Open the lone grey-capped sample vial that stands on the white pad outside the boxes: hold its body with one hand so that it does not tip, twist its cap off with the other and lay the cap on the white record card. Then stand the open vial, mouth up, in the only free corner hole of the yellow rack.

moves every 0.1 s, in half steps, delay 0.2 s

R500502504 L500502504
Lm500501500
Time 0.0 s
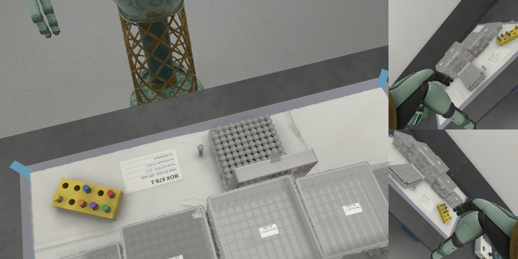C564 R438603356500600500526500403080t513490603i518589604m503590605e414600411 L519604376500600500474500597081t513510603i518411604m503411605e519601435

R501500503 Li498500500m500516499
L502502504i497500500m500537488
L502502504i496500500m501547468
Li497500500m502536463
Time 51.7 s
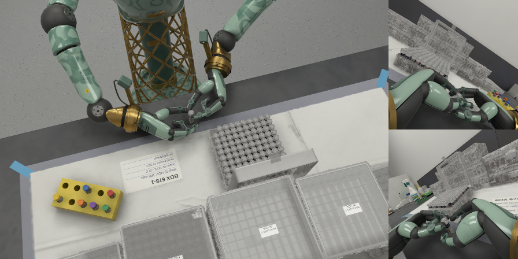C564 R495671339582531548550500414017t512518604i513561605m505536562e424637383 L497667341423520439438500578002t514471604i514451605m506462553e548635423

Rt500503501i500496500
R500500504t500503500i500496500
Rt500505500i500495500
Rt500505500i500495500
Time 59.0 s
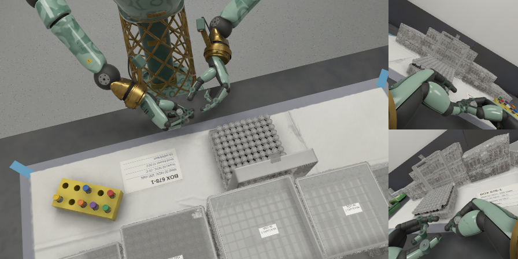C564 R496668340590537522514523404000t509544601i516533601m505539551e420621389 L500662345430524432430501572017t512481605i513441606m505464563e548629426

R502506513515528514500t514516491 L507498509501508498500
R501502510513530513500 L508496510501508498500
R502502508514530511500t514517490i502492496 L508496510501506498500
R500504507514530511500 L505496508502506497500
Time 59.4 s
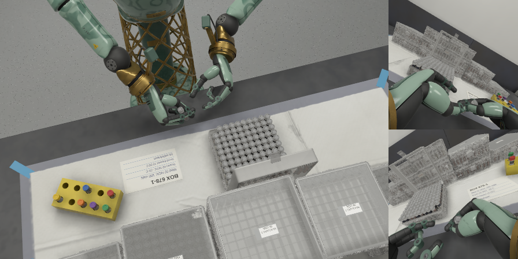C564 R497668341589544507491534406000t510544600i516532601m505538551e427614395 L502662347427526437434500575017t512481605i513441606m505464563e551629429

R499506506516530512500t514518489i502491494 L503498507502506497500
R498506503516530512500i502490494 L505498508501508498500
R498504503513526510500t515519488i502490494 L504498509501508498500
R500504504511522509500t515520487i502490494 L504496509502506497500
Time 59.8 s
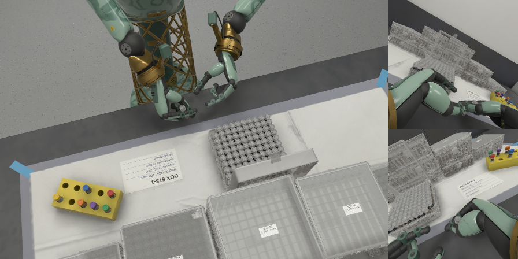C564 R497669341585552492466542416000t510544600i516532601m505538551e436609402 L504662348425528440438500578017t512481605i513441606m505464563e552628431

R500506504508516507500i503489493 L504496509502506497500
R498508503505508503500t515521487i503488492 L505498508501506498500
R496508502502504501500t515521486 L503498507501506498500
R496508502t515522485 L501498505501506498500
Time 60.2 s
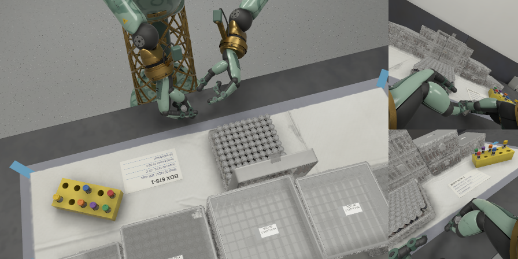C564 R497670341579559483450546427000t510544600i516532601m505538551e441609404 L505661350422530445442500582017t512481605i513441606m505464563e554628434

hold
Rt515523484 L498498503
hold
Rt516523484
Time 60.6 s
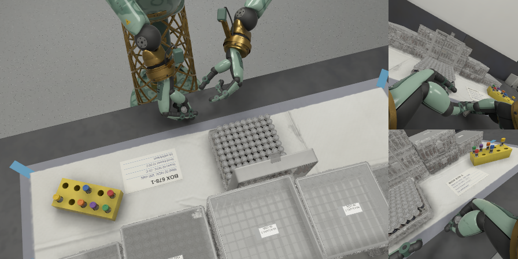C564 R497672341578560482448546428000t510544600i516531600m505539551e442610404 L506661351420531448445500584017t512481605i513441606m505464563e556628435

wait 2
R497500501 L496500502
L495500501
hold
R496500502
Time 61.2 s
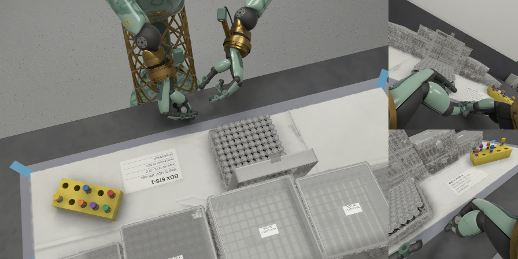C564 R497672341578560482448546428000t511544600i516531600m505539551e442610404 L506661351420531448445500584017t512481605i513441606m505464563e556628435

hold
hold
R497500501493500508500
R497500501486500515500
R498502503488500516500
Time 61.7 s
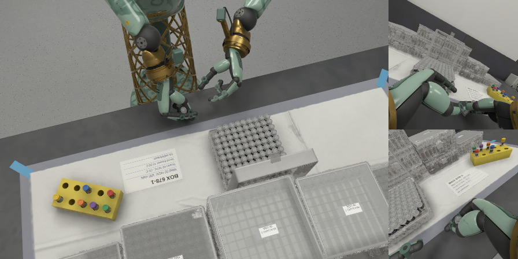C564 R497672341578560482448546428000t511544600i516531600m505539551e442610404 L506661351420531448445500584017t512481605i513441606m505464563e555628435

R500504504491500511500
hold
R496504502e496508488
R496504502500500500500e491508483
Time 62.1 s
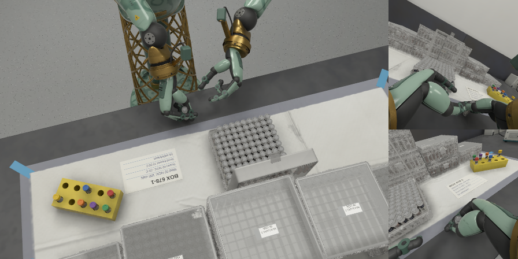C564 R497673341572566477444534424000t511544600i516531600m505539551e448610408 L506661351420531448445500584017t512481605i513441606m505464563e555628435

R496504502
Rt516524483i502490494
hold
hold
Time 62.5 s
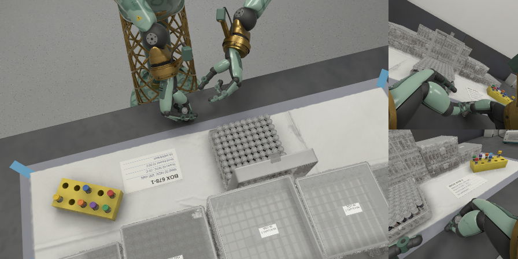C564 R497673341571566477444534424000t511544600i516531600m505539551e447610407 L506661351420531448445500584017t512481605i513441606m505464563e555628435

Ri503488492
hold
hold
R498506503i502489493
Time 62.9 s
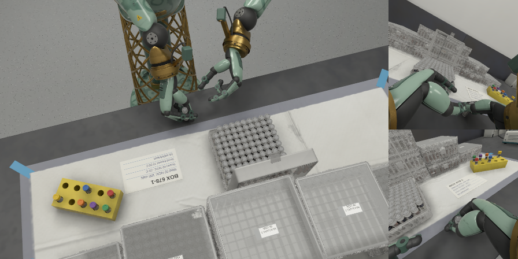C564 R497673341571566477444534424000t511544600i516531600m505539551e447611407 L506661351420531448445500584017t512481605i513441606m505464563e555628435

hold
hold
R497504501
Rt510521487i504483488
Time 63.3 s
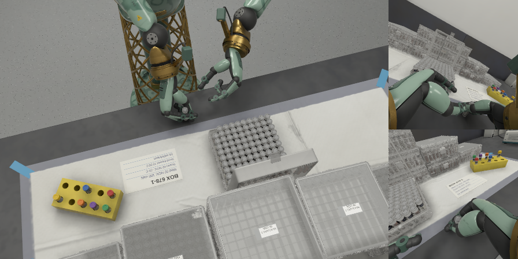C564 R497674341571566477444534424000t511544600i516531600m505539551e448611407 L506661351420531448445500584017t512481605i513441606m505464563e555628435

hold
Rt513522486i503485489
Rt513523485
hold
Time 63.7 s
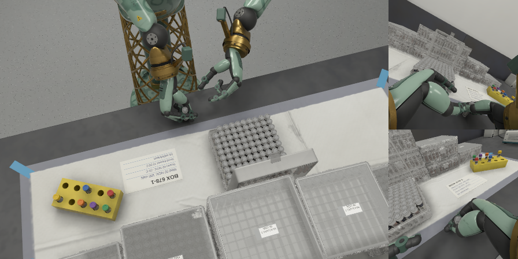C564 R497674341571566477444534424000t510544600i516529600m505539551e448611407 L506661351420531448445500584017t512481605i513441606m505464563e555628435

Rt513522486
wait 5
Ri503486489
Rt512515492i502490494
Rt511510496i501495497
Rt509506498i500498499
Rt508504499i500499499
Rt508502500i500501501
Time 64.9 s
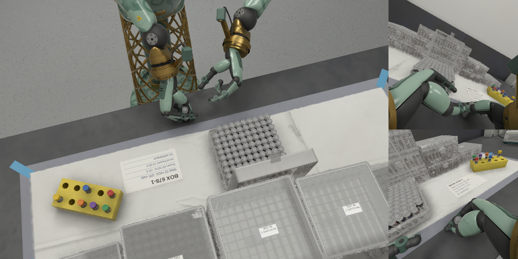C564 R497674341571566477444534424000t510543601i516530600m505539550e448611407 L506661351420531448445500584017t512481605i513441606m505464563e555628435

Rt507501500i500502501
Rt507500501
Rt506498502i499503502
Rt506497502i499505503m500499503
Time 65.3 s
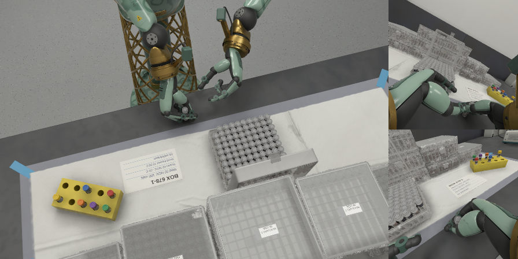C564 R497674341571566477444534424000t509542601i516531601m505539551e448611407 L506661351420531448445500584017t512481605i513441606m505464563e555628435

Rt506496502i499506503m500499504
Rt506495502i499507502m500499505
Rt505494503i498508503m500499506
Rt506494503m500498506
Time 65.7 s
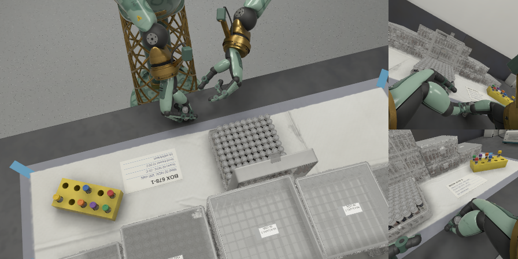C564 R497674341571566477444534424000t508542601i516532602m505538552e448611407 L506661351420531448445500584017t512481605i513441606m505464563e555628435

Rm500499506
Ri499507502
hold
hold
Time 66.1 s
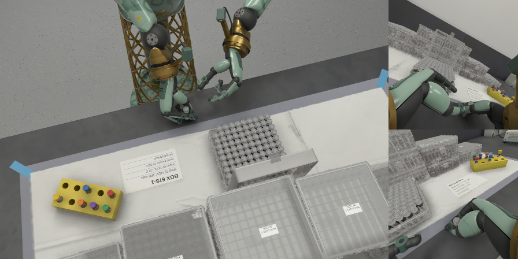C564 R497674341571566477444534424000t507538603i516534602m505537555e448611407 L506661351420531448445500584017t512481605i513441606m505464563e555628435

Rt501499500i500502501m500499500
Ri500501500
hold
Rt501499500i500501500
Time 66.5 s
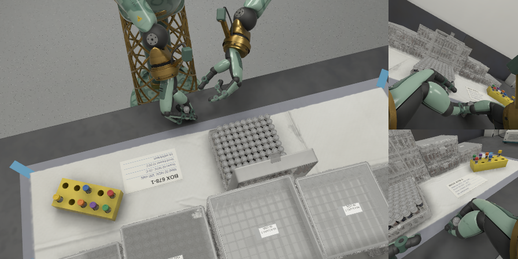C564 R497674341571566477444534424000t506536603i516533602m505537555e448611407 L506661351420531448445500584017t512481605i513441606m505464563e555628435

Rt501498500i500501500m500500501
Rt501497501i500502501
Ri500502501
hold
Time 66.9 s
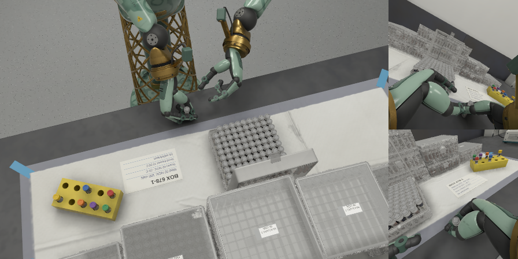C564 R497674341571566477444534424000t506536602i516532601m505537555e448611407 L506661351420531448445500584017t512481605i513441606m505464563e555628435

hold
Rt501499500
hold
hold
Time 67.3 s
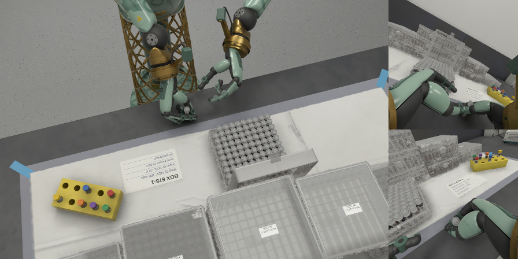C564 R497674341571566477444534424000t506536603i516533601m505537556e448611407 L506661351420531448445500584017t512481605i513441606m505464563e555628435

Rt501498501
hold
hold
hold
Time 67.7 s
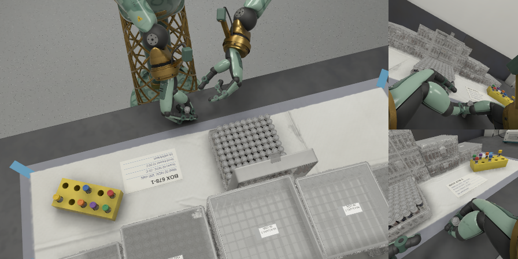C564 R497674341571566477444534424000t506536602i516533601m505537556e448611407 L506661351420531448445500584017t512481605i513441606m505464563e555628435

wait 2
Rt501494501i499506503
Rt502494501
Rt503493501i500506503
Rt501492501
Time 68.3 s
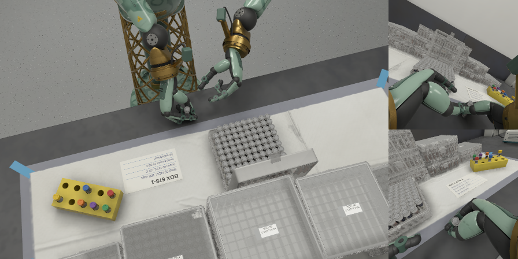C564 R497674341571566477444534424000t506534603i516535603m505537556e448611407 L506661351420531448445500584017t512481605i513441606m505464563e555628435

Rt500491501i501503501
Rt499491501i501503501
Rt499491501i501503501
Rt499491500
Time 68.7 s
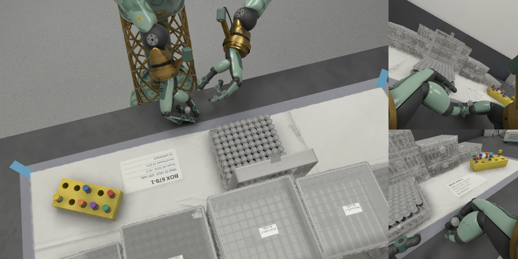C564 R497674341571566477444534424001t507524604i516539604m505537556e448611407 L506661351420531448445500584017t512481605i513441606m505464563e555628435

Rt499493500e490506485
Ri500503501e477508472
Re468512464
R496500502i500503501e463518461
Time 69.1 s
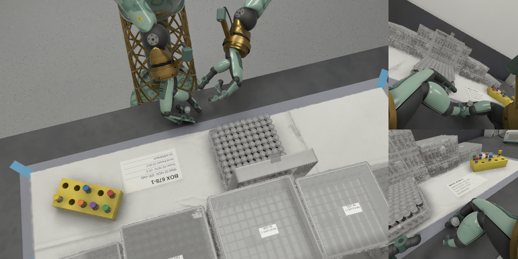C564 R497674341571566477444534424011t506515604i517541605m505537556e447611406 L506661351420531448445500584017t512481605i513441606m505464563e555628435

Ri500503501e460524457
Re460530455
R498500503i500503501e460536455
Ri501503501e463544457
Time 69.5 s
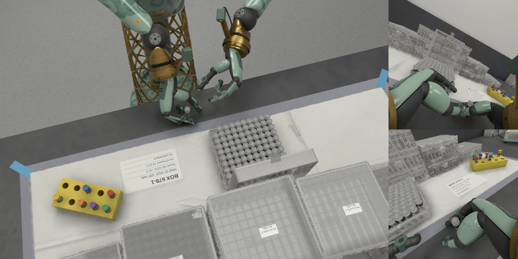C564 R497674341571566477444534424014t506513604i517545606m505537556e439613399 L506661351420531448445500584017t512481605i513441606m505464563e555628435

Ri501503501e468550460
Ri501503501e473554463
Ri500503501e477558468
Rt501501500i500503501e482562471
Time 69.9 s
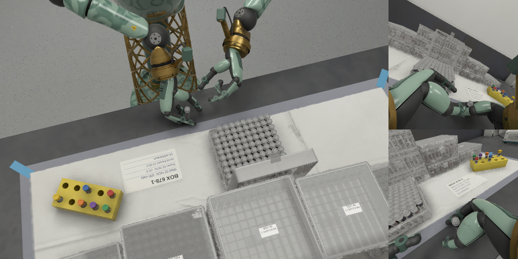C564 R497674341571566477444534424016t506513604i518548607m505537556e430621390 L506661351420531448445500584017t512481605i513441606m505464563e555628435

Ri500503500e487564476
Rt500501499i500503500e492562481
Re499564486
R496498502498500499500i500503501e501548491
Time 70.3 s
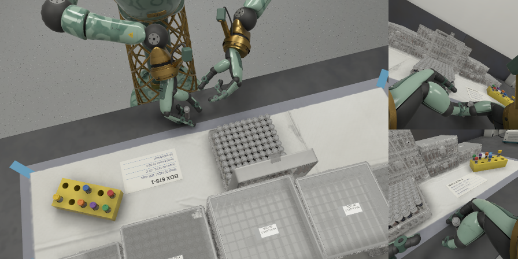C564 R497674341571566477444534424017t506514604i518550607m505537556e426633384 L506661351420531448445500584017t512481605i513441606m505464563e556628435

R495498501496500500500
R493496503492500502500
R492496502491500504500i500503500
R490496501489500503500i500503500
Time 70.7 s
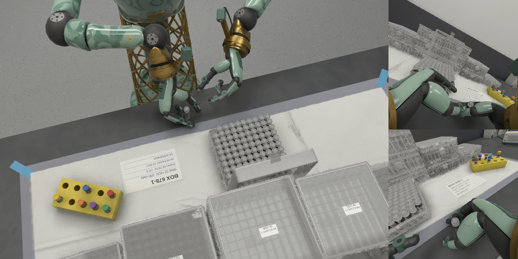C564 R496674341571566475444532424017t506514604i518551608m505537556e425642382 L506661351420531448445500584017t512481605i513441606m505464563e555628435

R490494501487500502500
R490494501489500503500
R490496501489500503500
R492498502492500502500
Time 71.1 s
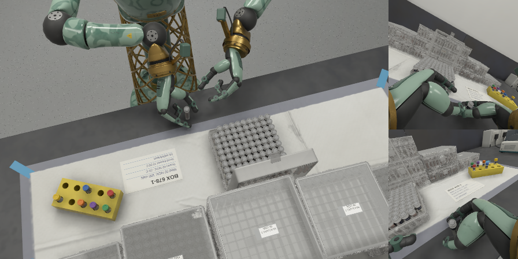C564 R495673340569565470443524421018t506515603i518554608m505537556e423641382 L506661351420531448445500584017t512481605i513441606m505464563e555628435

Ri500499500
hold
hold
R497498510500498500500t506504501i495505498m500500505
R493496515500496500500t506503501i495508498
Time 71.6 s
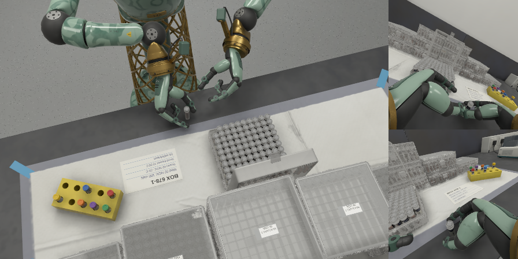C564 R494672340568565467443520420018t506514603i518554608m505537556e423641382 L506661351420531448445500584017t512481605i513441606m505464563e555628435

R490494513496488500500m500500505
R489496507492476498500m500500502
R489498503489468498500t501500500m500500502
R488498500488466497500m500500501
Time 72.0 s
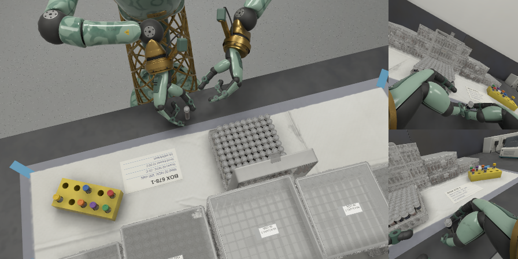C564 R493672342570564469446518418018t511517604i513560606m505537561e420640382 L506661351420531448445500584017t512481605i513441606m505464563e555628435

R488498500488466497500
R490498501488464497500
R490498501490464497500
R491498499490464497500
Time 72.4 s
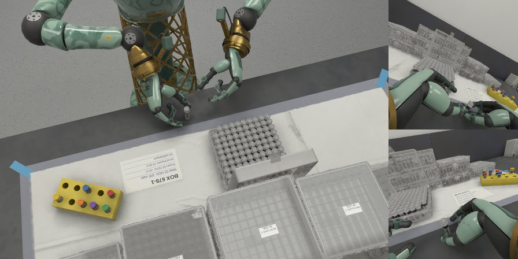C564 R491671342577561482469512406019t512517604i513562606m505537562e410642383 L506661351420531448445500584017t512481605i513441606m505464563e555628435

R492500498490464497500
R492500498493464496500e484510504
R495500497496464495500e495500501
R495500497496464495500
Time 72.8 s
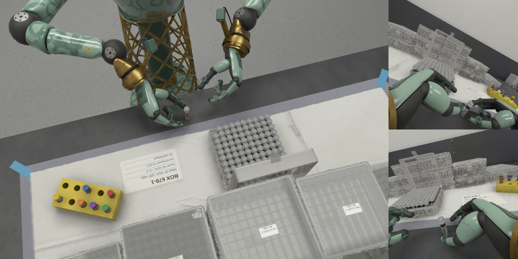C564 R490671342581558500496505400019t512517604i513562606m505537562e403644385 L506661351420531448445500584017t512481605i513441606m505464563e555628435

R497498493496468495500
R498498492498470496500
R500498496500466496500
R499500497500462496500
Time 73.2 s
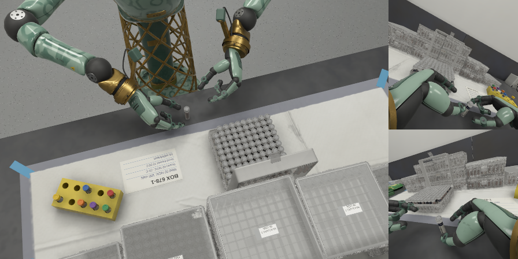C564 R489671341581556519522502402019t512517604i513562606m505537562e401643385 L505661351420531448445500584017t512481605i513441606m505464563e556628435

R500500496500462496500
R500500496501462494500
R500500496501466494500
R501500498500474496500
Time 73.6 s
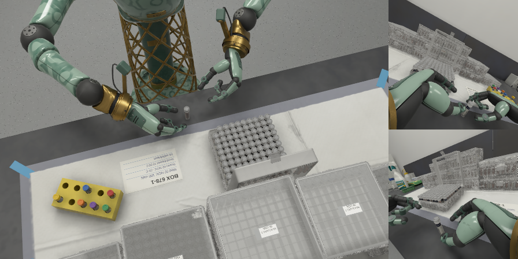C564 R488671339573553543550501413019t512517604i513562606m505537562e411654383 L505661351420531448445500584017t512481605i513441606m505464563e556628435

R501500503499486497500
hold
hold
hold
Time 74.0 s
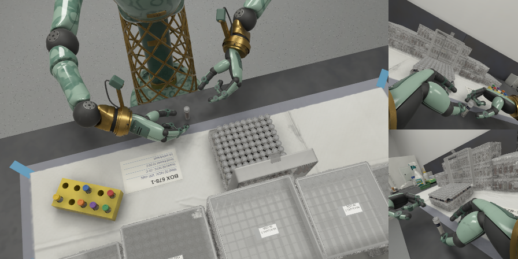C564 R489671338567550555563500423019t512517604i513562606m505537562e421654382 L506661351420531448445500584017t512481605i513441606m505464563e556628435

hold
R498500508
R497500510
hold
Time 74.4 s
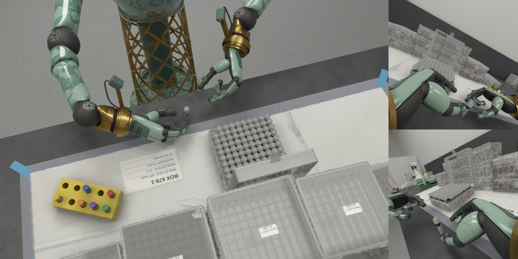C564 R489671338567550555563500423019t512517604i513562606m505537562e421653382 L506661351420531448445500584017t512481605i513441606m505464563e556628435

R497498510
hold
hold
Rt501506500i502494499m500498500
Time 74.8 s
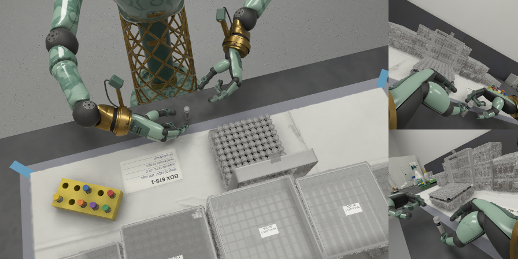C564 R489671339567550555563500422019t512517604i513562606m505537562e420654382 L506661351420531448445500584017t512481605i513441606m505464563e556628435

Rm500498501
Rt501506500i502495500
Ri502497500m500499502
hold
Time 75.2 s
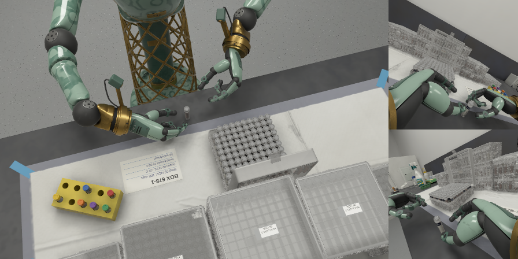C564 R489671339567550555563500422012t513521604i514558605m505535563e419654382 L506661351420531448445500584017t512481605i513441606m505464563e556628435

Ri502499500m500499502
hold
Rm500499502
hold
Rm500499502
hold
Rm500499502
Rm500498501
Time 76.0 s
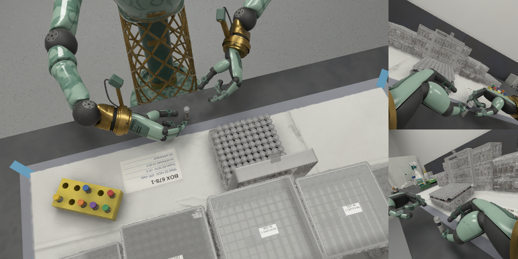C564 R489671339567550555563500422007t513524604i517555605m505533568e419654382 L506661351420531448445500584017t512481605i513441606m505464563e556628435

Rm500500502
Rm500500503
hold
Rm500500502
Rm500500502
hold
Rm500500502
hold
Rm500499502
hold
Rm500499502
Rm500500502
Rt499504500i497500500m500503492
Ri495498500m500506486
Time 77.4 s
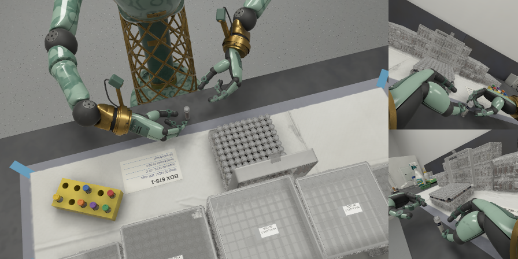C564 R489671339567550555563500422006t513524604i517555605m505531576e419654382 L506661351420531448445500584017t512481605i513441606m505464563e556628435

Rt499504500
Rt500504500i498496500
Rt500504500i500495500m500501499
Rt500504500i501495500
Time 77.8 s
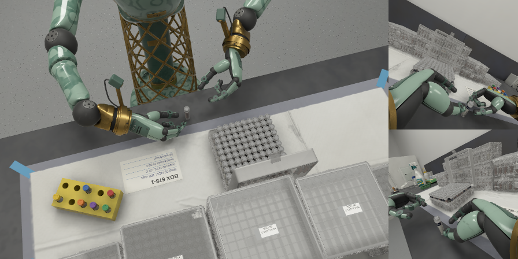C564 R489671339567550555563500422004t513528604i513554605m505536563e419654382 L506661351420531448445500584017t512481605i513441606m505464563e556628435

Rt500504500i501494500
Rt500504500i501494500
Rt500504500i501494500
Rt500503499i500496499
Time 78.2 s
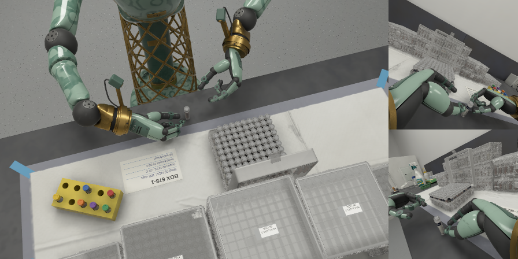C564 R489671339567550555563500422000t513533605i514547606m505537562e419654382 L506661351420531448445500584017t512481605i513441606m505464563e556628435

Rt501514495i502485494m500500498
Rt503526488i505474487m500500497
Rt501513496i502490496
Rt501502500i500502501m500500497
